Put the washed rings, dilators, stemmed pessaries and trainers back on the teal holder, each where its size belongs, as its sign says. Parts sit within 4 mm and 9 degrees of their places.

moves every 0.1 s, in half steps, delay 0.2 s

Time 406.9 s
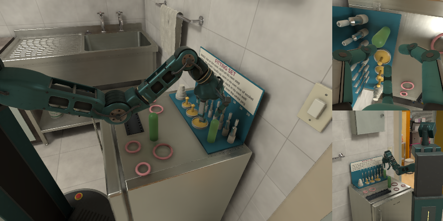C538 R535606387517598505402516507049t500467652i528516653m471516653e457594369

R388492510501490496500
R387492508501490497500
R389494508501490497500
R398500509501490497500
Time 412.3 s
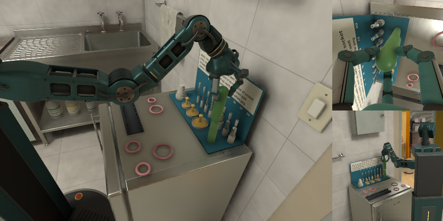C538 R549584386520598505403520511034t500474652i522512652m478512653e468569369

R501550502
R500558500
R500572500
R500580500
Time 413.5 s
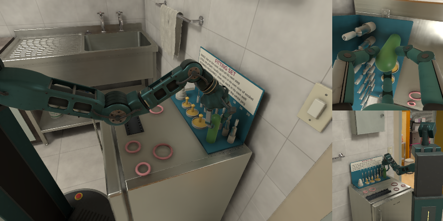C538 R549615386521598506403521511034t500475652i521512652m478512653e461588367

Rt500502499i497498499m503498499
Rt500499500i501500500m499500500
Rt500499500i501501500m499501500
Rt500498500i502501500m498501500
Rt500498500i502501500m498501500
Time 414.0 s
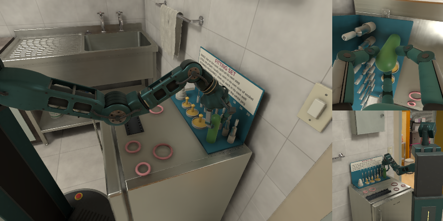C538 R549615386521598506403520511038t500473652i523513653m477514653e461588367

Rt500494500i505503500m495503500
Rt500495500
hold
hold
R500498500
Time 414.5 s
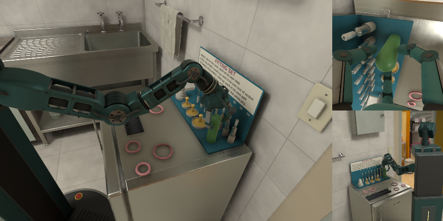C538 R549615386521598506403520511049t500467652i528516653m472516653e461588367

R500488500
R500478500
R500466500
R499460498
R499462498
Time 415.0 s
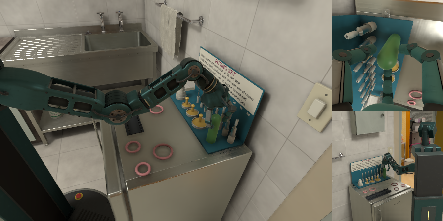C538 R549612387521598506403520511049t500467652i528516653m472516653e462586368

R499472498
R500484500
hold
hold
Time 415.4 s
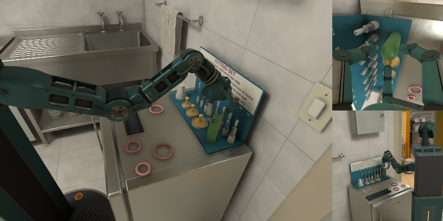C538 R549605386521598506403521511049t500467652i528516653m472516653e463583368

hold
Rt500497501i503502500m497501500
Rt500485504i513508503m487508503
Rt500470504i529517503m471517503
Rt500457500i534520500m463521500
Rt500466497i533519497m467519497
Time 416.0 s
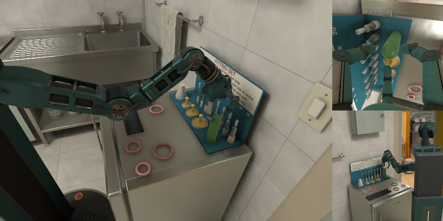C538 R549605386521598506403520511065t500458655i535520655m465520655e463583368

Rt500479497
Rt500489497
hold
hold
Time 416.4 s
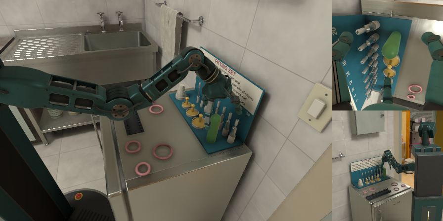C538 R549605386521598506403520511148t500417653i572542653m428542653e463583368

Rt500499500
Rt500501500
R493494498t500510501i495497500m505497500
R484486495t500513500i490494499m510495499
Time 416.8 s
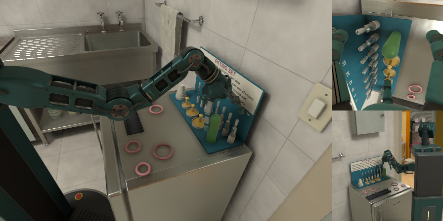C538 R549605386521598506403520511148t500415652i573542653m427542653e463583368

R465484490499502498500t500512500
R442494483497504499500t500508499i491495499m509495499
R422512478496506501500t500505500i490494500m510494500
R411526476496506501500t500505500i489494500m511494500
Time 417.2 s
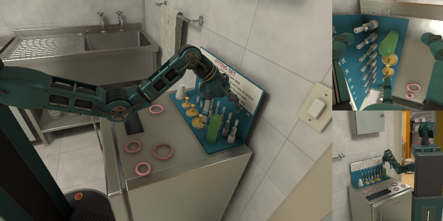C538 R544603385522597505403521512129t500428653i563536652m437537652e460589368

R404538476496506501500t500505500i489494500m511494500
R404546476497506503500t500507500i489494500m510494500
R407552477495504504500t500507500i489494500m511494500
R408556481495504506500t500508500i489494500m511494500
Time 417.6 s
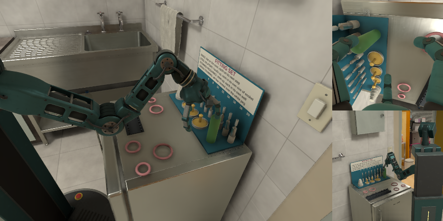C538 R525609380523597502404522516106t500435653i551529652m449530652e449605366

R409560485495504506500t500508500i489494496m510494497
R412564486497504503500t500509500i490494492m510494492
R419566488497504503500t500509500i490494487m510494488
R432562492t500510500i490494488m511494487
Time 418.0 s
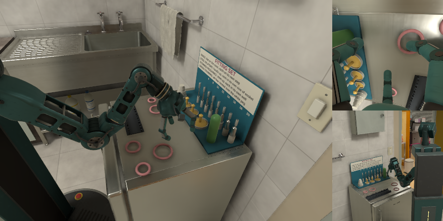C538 R506620375521598499404521518080t500444653i538522650m461522651e433618363

R452554494497502505500t500512494i497498494m504498494
R472544496t500512489i497498496m503498495
R485530498t500511486i498499498m502499498
R494516500t500511489
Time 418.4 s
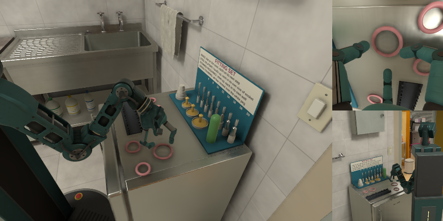C538 R493633374519598497404519519055t500458650i528516638m472516638e420625359

Rt500507498i495497497m505497497
Rt500498502i499499500m501499500
Rt500500498
Rt500501496
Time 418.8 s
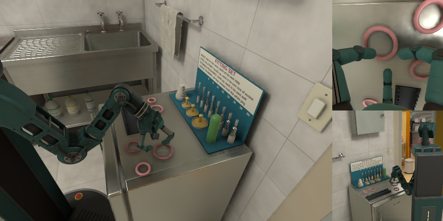C538 R492636374518598496404519519041t500470639i524514635m475514635e419626359

Rt500479508
Rt500483509
Rt500484508
Rt500485505
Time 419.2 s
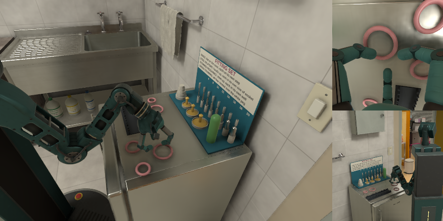C538 R492636374518598496404519519049t500459643i525514636m475514636e419626359

Rt500485505
Rt500485504
Rt500487503
Rt500487502
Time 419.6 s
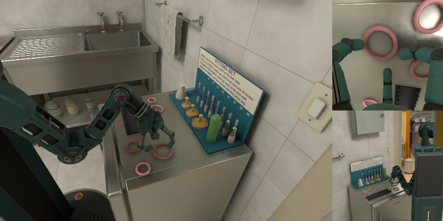C538 R492636374518598496404519519062t500439651i525514636m475514636e419626359

Rt500488501
Rt500491500
Rt500494499
hold
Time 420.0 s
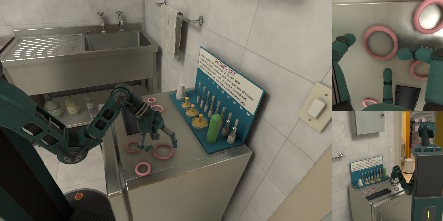C538 R492636374518598496404519519074t500422653i525514636m475514636e419626359

Rt500498500
Rt500499501
Rt500499501
Rt500497500
Rt500495499
Rt500494499
Rt500495499
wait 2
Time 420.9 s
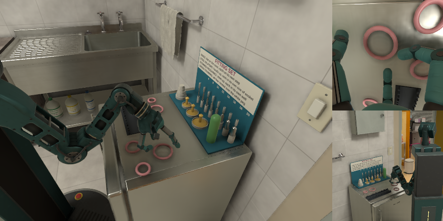C538 R492636374518598496404519519081t500412652i525514636m475514636e419626359

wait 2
R500512500t500499499
R500524500
R498534501
R500536500
